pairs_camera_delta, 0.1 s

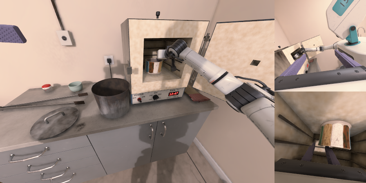R 178 -238 671, -2 -17 98, -100 2 -2, 44. L -195 -46 102, 98 -4 19, 17 69 -70, 128. Head -13 33. Camera 449, 0 -84 -54

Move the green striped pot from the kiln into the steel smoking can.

R: position x=-1 y=+0 z=+16 rotation rx=-0.5 ry=+0.0 rz=+0.0 | L: position x=+0 y=+0 z=+0
